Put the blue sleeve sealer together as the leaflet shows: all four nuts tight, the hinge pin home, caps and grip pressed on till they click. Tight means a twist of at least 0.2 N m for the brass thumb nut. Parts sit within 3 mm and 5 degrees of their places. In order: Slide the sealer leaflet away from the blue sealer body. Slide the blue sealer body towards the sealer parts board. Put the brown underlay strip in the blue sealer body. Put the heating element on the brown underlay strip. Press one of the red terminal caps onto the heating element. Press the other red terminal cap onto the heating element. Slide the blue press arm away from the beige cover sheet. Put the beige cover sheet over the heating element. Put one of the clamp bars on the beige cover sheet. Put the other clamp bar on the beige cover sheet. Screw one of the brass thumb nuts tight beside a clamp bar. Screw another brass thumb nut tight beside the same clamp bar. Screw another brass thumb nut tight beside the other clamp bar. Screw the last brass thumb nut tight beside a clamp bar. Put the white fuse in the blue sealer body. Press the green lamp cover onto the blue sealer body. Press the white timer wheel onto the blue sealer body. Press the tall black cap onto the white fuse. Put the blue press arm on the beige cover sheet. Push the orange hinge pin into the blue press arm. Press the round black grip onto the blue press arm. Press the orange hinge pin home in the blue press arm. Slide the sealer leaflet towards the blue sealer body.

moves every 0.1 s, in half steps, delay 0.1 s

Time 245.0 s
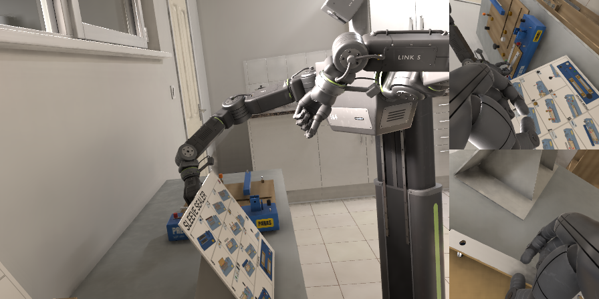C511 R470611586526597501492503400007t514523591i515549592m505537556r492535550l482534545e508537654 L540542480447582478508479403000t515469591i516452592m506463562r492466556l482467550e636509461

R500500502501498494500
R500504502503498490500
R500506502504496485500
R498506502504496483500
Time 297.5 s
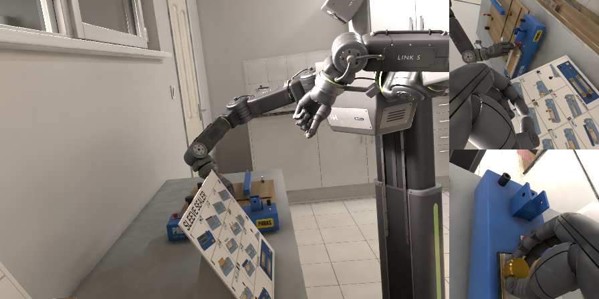C511 R487612603500600500579500439017t513524604i521553605m506554604r492533551l483533546e513539664 L540542480447582478508479403000t515469591i516452592m506463562r492466556l482467550e636510461

R502498500500572500500r500501498l500501498e526486549
R502498500498574500500
R502498500498574500500
R500498500498576500500t503518494r500501499l500501499
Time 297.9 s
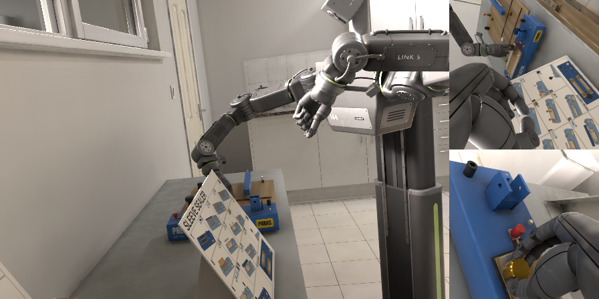C511 R487612603500600501548501412017t511524604i520553605m506554604r492534549l482533544e517537672 L540542481447582478508479403000t515469591i516452592m506463562r492466556l482467550e636509461

R500498500500576500500
R500498500500576500500
R500498500500574502500e515476524
R500498500500574502500t503518494r500501499l500501499
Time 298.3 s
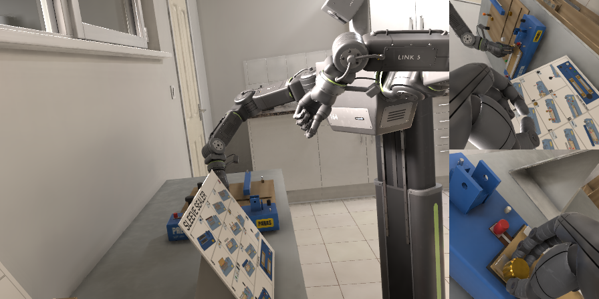C511 R487612603500600501505501400017t511524604i520553605m506554604r492535548l482534543e521535679 L541542481447582478508479403000t515469591i516452592m506463562r492466556l482467550e636509461

R502498500498574500500
R502498500498576500500
R502498500498576500500
R502498500500576500500
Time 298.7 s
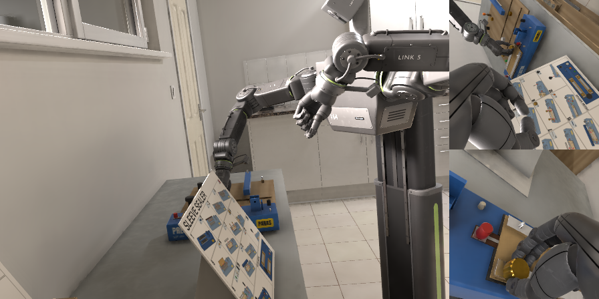C511 R487612603500600501461501408017t511524604i520553605m506554604r492536547l482535542e524532683 L540542480447582478508479403000t515469591i516452592m506463562r492466556l482467550e635509461

R500498500500576500500
R500498500500576502500
R500498500500578502500t505518494m499492497
R500498500500578502500
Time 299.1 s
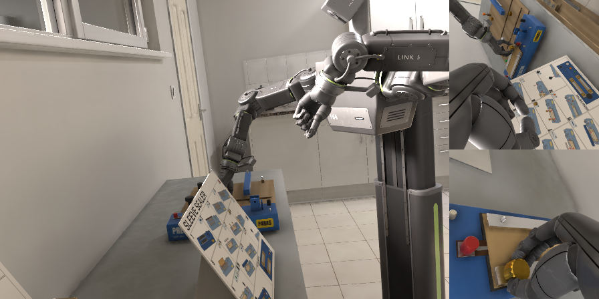C511 R487612603501600500425501434017t510524604i520553605m506554604r492536547l482535542e525536683 L540542481447582478508479403000t515469591i516452592m506463562r492466556l482467550e636509461

R500498500500578502500e480526468
R500496500500566502500
hold
R500498502502518500500t507518494
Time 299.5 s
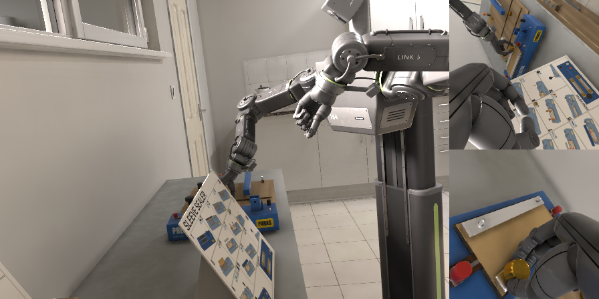C511 R487612603500600499404500473017t510524604i520553605m505554604r492536547l482535542e523541679 L540542481447582478508479403000t515469591i516452592m506463562r492466556l482467550e636509461

R500498502
R502498500500500500500
R502498500
hold
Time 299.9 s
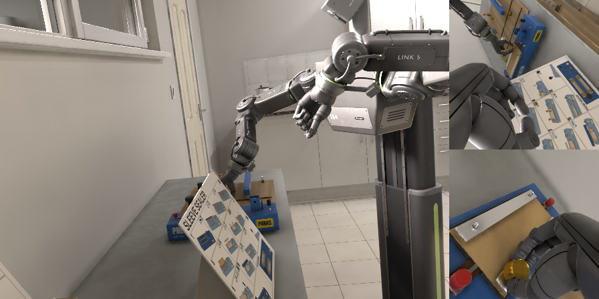C511 R487612603500600499402499480017t511524604i520553605m505553604r492536547l482535542e523541678 L540542481447582478508479403000t515469591i516452592m506463562r492466556l482467550e636509461

hold
hold
R500498500502488500500t507517495m500494498
R500498500504472498500t503508498i499497499m500497499
R500498500504438498500t500499500i500501500m500501500
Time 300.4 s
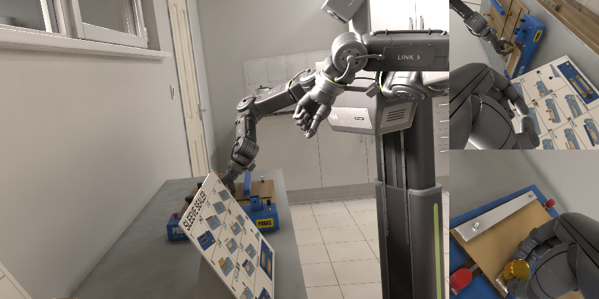C511 R487612603499600499403499478017t511524604i520552605m504553604r492536547l482535542e523541679 L540542481447582478508479403000t515469591i516452592m506463562r492466556l482467550e636509461

R502498500504408498500i500501500
R502498502502392500500t499499500i500502500m500502500
R502498502500390500500t499499500i500503500m500502500e497454510
R500498502498396498500t499498500i500503500m500503500
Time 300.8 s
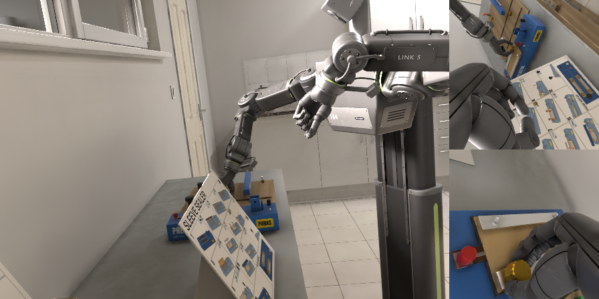C511 R488612602501600502423502436021t511521605i520554605m504555604r492536547l482535542e525537683 L540542480447582478508479403000t515469591i516452592m506463562r492466556l482467550e636509461

R496498502498404498500
R494496503498412500500i500502500
R496496502498406500500t501500500i500502500r500498502l500499501
R502496500498394500500t502500500r500498505l500499503
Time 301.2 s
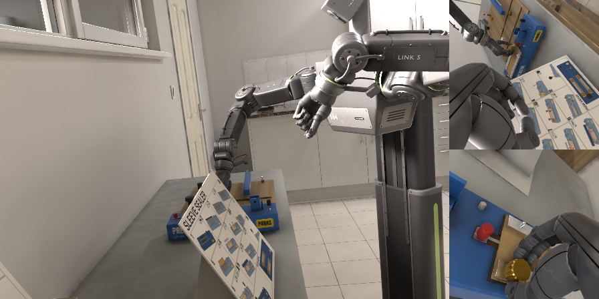C511 R487613603500600502471502404025t510520604i520557605m504558605r492536547l482535542e522530681 L540542480447582478508479403000t515469591i516452592m506463562r492466556l482467550e636509461

R504496498498384498500m501501501r500499504l501498506
R504498498498376498500t501501500i500499500r500500507e458526432
R504498498498374496500t501506500i500495500m501496501l501499505
R504498498500374498500m500495500
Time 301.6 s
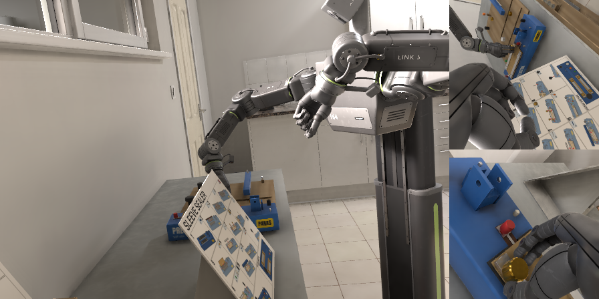C511 R487612603499600501536501407027t512520605i520558605m505559605r492534552l482533547e518534674 L540542481447582478508479403000t515469591i516452592m506463562r492466556l482467550e636509461

R504498500500400498500i500495500m500494500
R502498500502440500500t500503499i500499499m500499499
R502498502t500509497i499497498m500498498r500500498l500500499
Rt500515496i499494498m500496498l500500498
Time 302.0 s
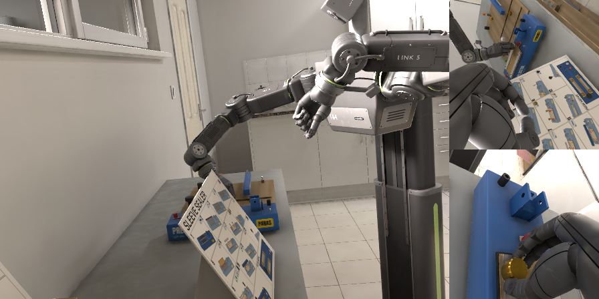C511 R487612602500600499583499444020t513522605i520555606m505553605r492534556l482533550e512537662 L540542480447582478508479403000t515469591i516452592m506463562r492466556l482467550e636509461

Rt500515495i499493498m500495498r500500497
Rl501500498
Rt502522492i498488497m499492497r500500498l501500498
R504498502500502500500t502527489i498485495m499489495r500500498
R504498500500506500500t502524491i498487496m499491496r499500498l500500498
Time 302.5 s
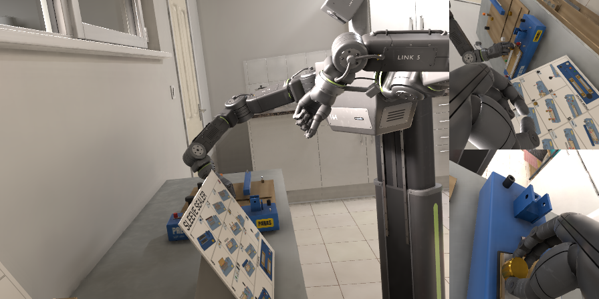C511 R487612602500600500584500446017t513524604i520555605m505553604r492534552l483533547e511537661 L540542480447582478508479403000t515469591i516452592m506463562r492466556l482467550e636509461

R502496500500512500500r499500498l500500498
R502496500500520500500t502522492i499489496m500493497r500500498e503494510
R502498500500528500500t502525491i499488496m500493497r500501498l500500498
R502498500500532500500t502522492i499489496m501494497r500501498
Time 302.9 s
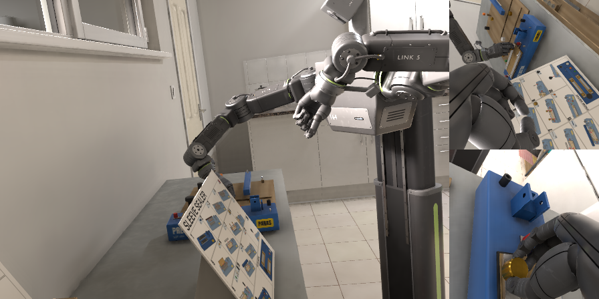C511 R487612602500600500581500441016t512524604i520554605m504551604r492534550l482533545e512537662 L540542481447582478508479403000t515469591i516452592m506463562r492466556l482467550e636509461

R502496500500534500500t503520493i498490497m501495498
R502496500500534500500t504521492m500494497r500501498l500501499
R502496500500534502500t505524491i497488496m499492496
R502496500500534502500t505521493i498490497m499493497
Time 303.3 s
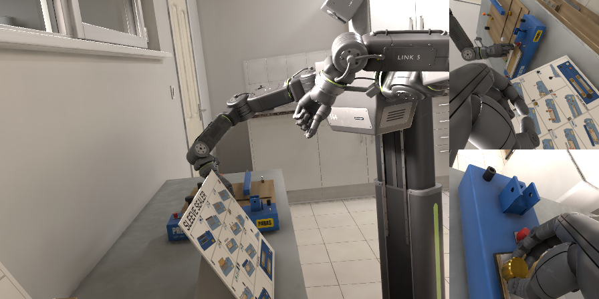C511 R487612602501600501568500427015t510525604i521553605m505552604r492535548l482533544e513536666 L540542481447582478508479403000t515469591i516452592m506463562r492466556l482467550e636509461

R502496500498534502500t507524491i498488496m500492497r500501499l500501499
R500496500498536500500t507526489i498487495m500491496
R500498500500536500500t508527488i497486495m500490495e508490517
R502496500500536500500t508527488
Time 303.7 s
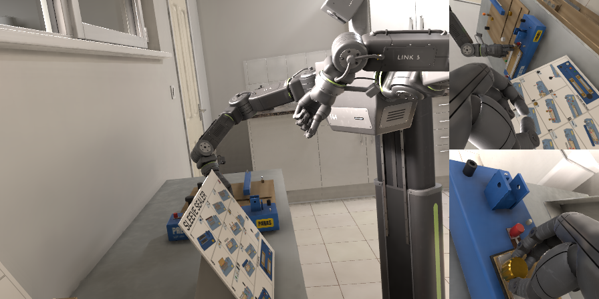C511 R487612602500600500551500414015t509525604i521553605m505551604r492536547l482535543e516536671 L540542481447582478508479403000t515469591i516452592m506463562r492466556l482467550e636509461

R502496500500534500500
R502496500500534500500
R502496500500534502500
R502496500500536502500t510527489
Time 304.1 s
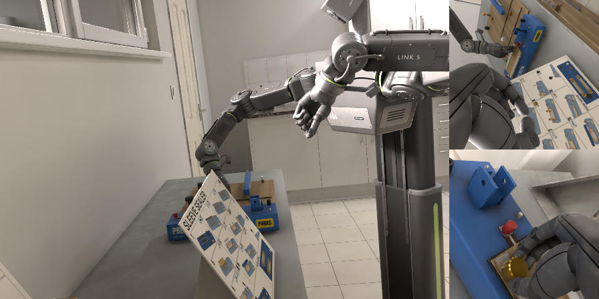C511 R487612603501600500533500405014t509526604i520553605m505551604r492536547l482535542e518534674 L540542481447582478508479403000t515469591i516452592m506463562r492466556l482467550e636509461

R502496500500536502500
R502496500500530500500
R502496500500522500500
R502496500500516500500t510526489m500490496
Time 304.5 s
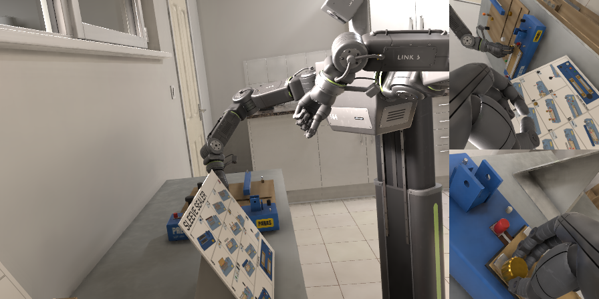C511 R487612603500600501513500401015t509525604i520553605m505552604r492536547l482535542e520533677 L540542481447582478508479403000t515469591i516452592m506463562r492466556l482467550e636509461

R502496500500514500500
R502496500500512502500
R502496500500512502500t511525490i498487496m499491496
R502496500500512502500
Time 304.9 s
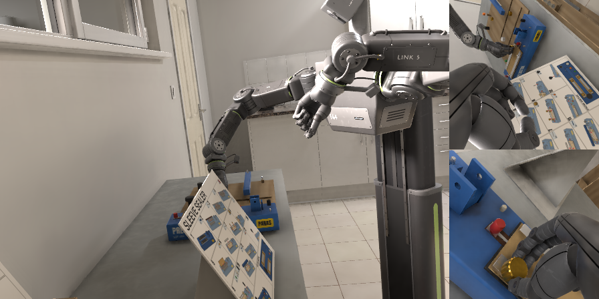C511 R487612603501600500504500400015t510525604i520553605m506552604r492536547l482535542e520532679 L540542481447582478508479403000t515469591i516452592m506463562r492466556l482467550e636509461

R502496500500512500500
R502496500500512500500t512524490i497488495
R502496500500512500500t512523491m499492497
R504496500500512500500t512522491
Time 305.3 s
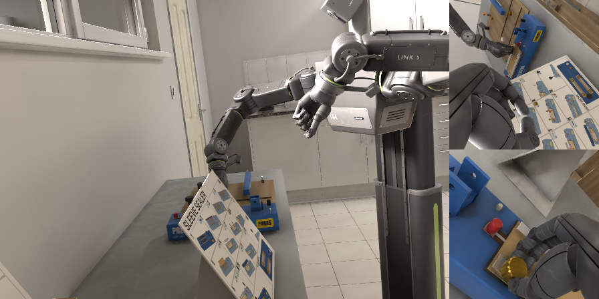C511 R486612603500600500497500400014t510525604i521553605m505551604r492536547l482535542e521532679 L540542481447582478508479403000t515469591i516452592m506463562r492466556l482467550e636509461

R504496500500512500500m500493497
R504498500502518500500t512524490i497487495e498488500
R504498500502526500500
R504498500502524500500i497486495
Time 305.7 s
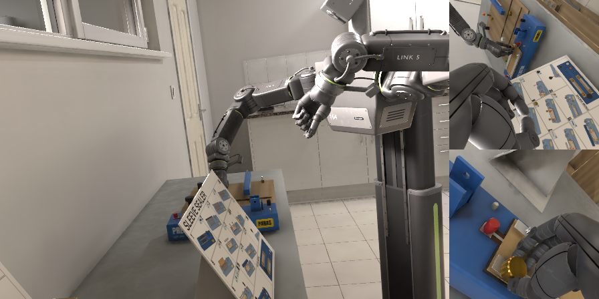C511 R486612603500600500490500401014t511525604i521553605m505550604r492536547l482535542e521531680 L540542481447582478508479403000t515469591i516452592m506463562r492466556l482467550e636509461

R504496500500516500500
Rt512525490
Ri496486495
hold
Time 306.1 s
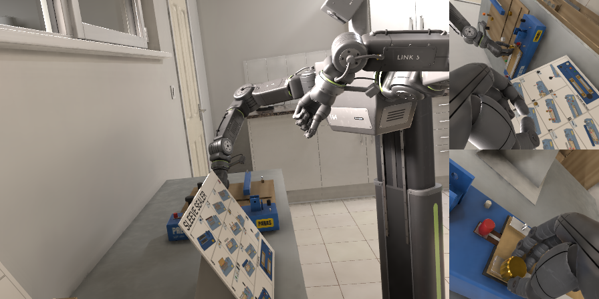C511 R486612603500600500479500402014t511525604i521553605m505550604r492536547l482535542e522530680 L540542481447582478508479403000t515469591i516452592m506463562r492466556l482467550e636509461

Rt512523491
R506498499500494500500t506511497i499493498m500497499
R508498499500482500500t500499500i501500500m500501500
R508498499502458500500i501501500
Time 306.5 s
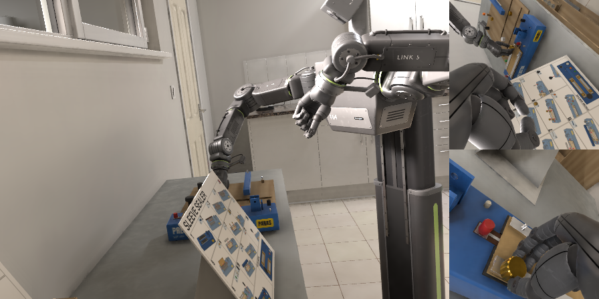C511 R486612603500600500480500402014t511525604i520554605m505550604r492536547l482535542e522530680 L540542481447582478508479403000t515469591i516452592m506463562r492466556l482467550e636509461

R508498499502428500500t500499500i500502500m500502500
R508498499500406500500t501498500i500502500m500503500
R506498499498394500500t501497500i500503500m500503500e466522446
R504498498498394498500t502496500i500504500m500505500r500499501l500500502
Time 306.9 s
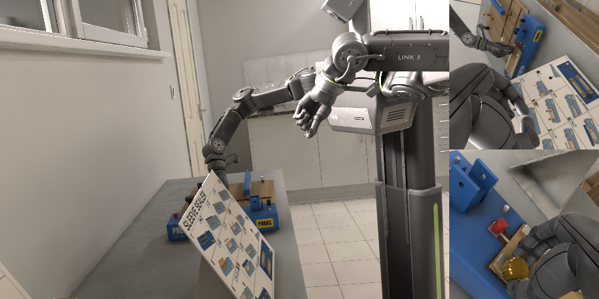C511 R487612603500600501515501401020t510522604i521556605m505553604r492536547l482535542e520533677 L541542480447582478508479403000t515469591i516452592m506463562r492466556l482467550e636509461

R502498498500392498500t502499500i499500500m501504501r500498505l501498506
R502498500500392500500t502506500i499495500r500498509l501498507
R502498500502392500500t501506500m500502501e462502416
R502498502502416500500t500503500i499495500l500500503e465490426
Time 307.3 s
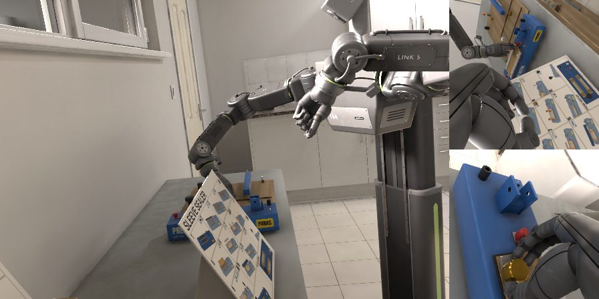C511 R487612602500600500572500430024t512521604i520557605m505558605r492534551l482533547e513536666 L540542481447582478508479403000t515469591i516452592m506463562r492466556l482467550e636509461

R502498500502450500500t500504499i499499500m500498500r500500501l500500501
Rt500510497i499497498m500495498r500500498l500500499
Rt501516495i499494497m500492497l500500498
R502498502m500494498r500500497l501500498
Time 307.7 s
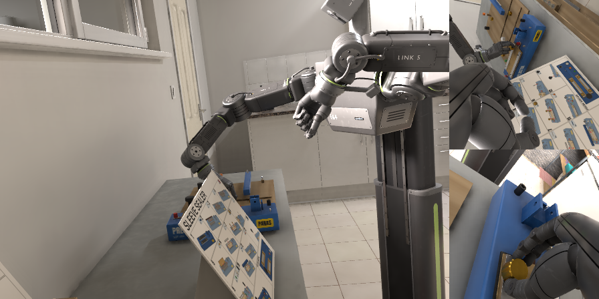C511 R487612602501600500592499462021t513522605i520555606m505557605r492534555l482533550e509535657 L540542480447582478508479403000t515469591i516452592m506463562r492466556l482467550e636509461

Rt500515496i499493498l501500498
Rt501522492i499488497m500492498r500500498l501500498
R502498498t502527489i498486496m499490496r500500498l500500498
R502498496500506500500t502528488i498485495m499489496r500500498l500500498e497492494
R502498496500514500500t502529488r500500498l500500498e498488498
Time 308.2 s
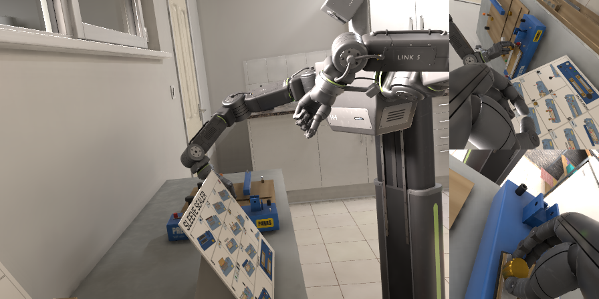C511 R487612603500600500592500462017t513524604i520554605m505553604r492534552l483533547e509535657 L540542481447582478508479403000t515469591i516452592m506463562r492466556l482467550e636509461

R502496496500522502500r500500498
R502496498500528502500r500500498l500501498
R502498496500532502500
R502498496500534500500
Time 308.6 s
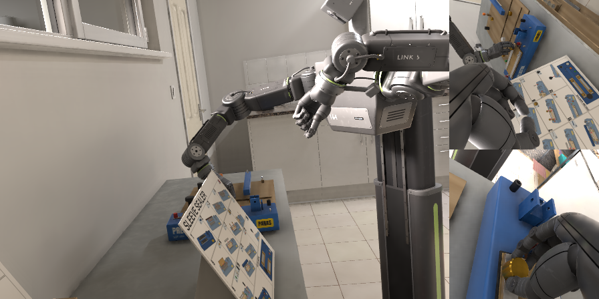C511 R487612603500600501588500453015t512525604i521554605m504552604r492533549l482533544e509533658 L540542481447582478508479403000t515469591i516452592m506463562r492466556l482467550e636509461

R502496496500536500500r499501499l500501499
R502496496500536500500
R502496496500536502500
R502496498498536502500
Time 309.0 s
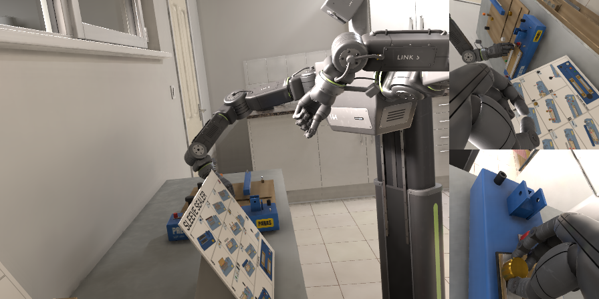C511 R487612602501600501577500436015t510525604i521553605m504551604r492534548l482535543e511533662 L540542481447582478508479403000t515469591i516452592m506463562r492466556l482467550e636509461

R502496498498536502500t507527488r500501499
R500496498498536500500
R500496498500536500500
R502496498500536500500t509526489m501493496r500501500
